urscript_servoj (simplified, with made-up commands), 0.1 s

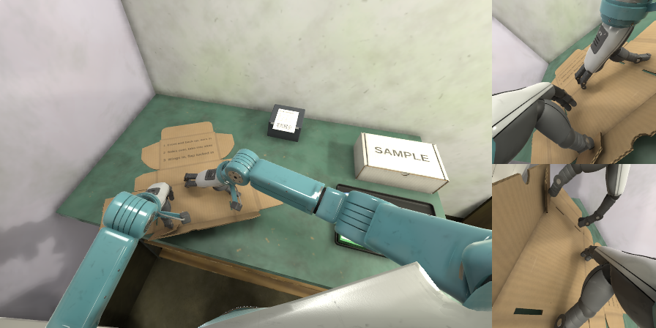R joints 37 12 -54 75 34 -48 -21, 501 -14 -3, 20 -9 -98, 47 88 2, 96, tips 15 -37 106, 22 130 107, 4 131 108. L joints 13 13 -33 110 -4 -79 34, 435 114 51, 0 0 -100, -100 4 0, 69, tips 16 -5 125, 21 -89 126, 4 -90 125. Torso joints 406. Base. Head -15 52. Camera 110 -19 616, 60 -16 -79, -26 -97 0
right: servoj([0.6393, 0.2109, -0.9419, 1.3039, 0.5909, -0.8351, -0.3737])
right: rq_move(0)
right: set_thumb([0.015, -0.037, 0.106])
right: set_index([0.022, 0.130, 0.107])
right: set_middle([0.004, 0.131, 0.108])
left: servoj([0.2230, 0.2279, -0.5806, 1.9199, -0.0691, -1.3841, 0.5942])
left: rq_move(71)
left: set_thumb([0.016, -0.005, 0.125])
left: set_index([0.021, -0.089, 0.126])
left: set_middle([0.004, -0.090, 0.125])
set_torso([0.406])
set_base([0.000, 0.000, 0.0000])
set_head([-0.2603, 0.9067])

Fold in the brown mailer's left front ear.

right: servoj([0.6372, 0.2105, -0.9519, 1.2763, 0.6081, -0.8194, -0.4017])
right: set_thumb([0.016, -0.032, 0.110])
right: set_index([0.026, 0.125, 0.111])
left: servoj([0.2550, 0.2203, -0.5688, 1.8958, -0.0432, -1.3967, 0.5799])
left: rq_move(66)
left: set_thumb([0.016, -0.003, 0.124])
set_base([0.000, 0.000, 0.0003])
